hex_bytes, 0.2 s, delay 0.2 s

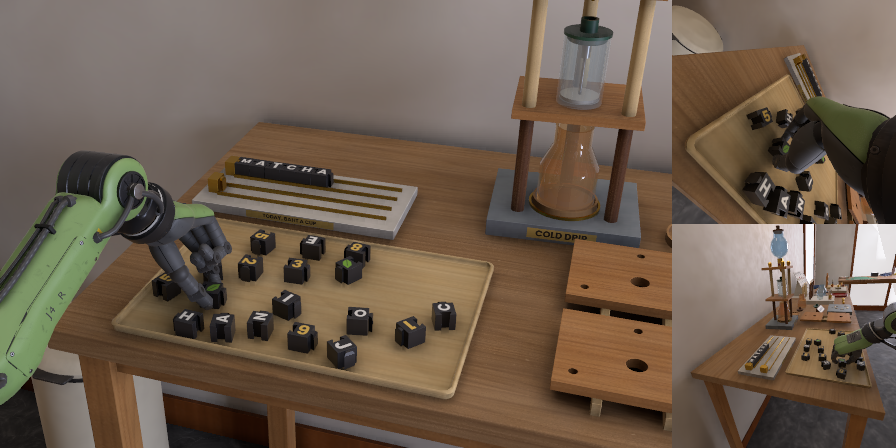R -153 572 866, 40 91 -5, 13 0 99, 13, tips 15 28 124, 15 68 125, 7 43 74, -10 40 66. Base. Camera 596, 0 49 87, 100 0 0

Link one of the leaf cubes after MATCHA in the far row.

800800800800800800EF78007FC7F58017EE7F6800800800800800800800800800
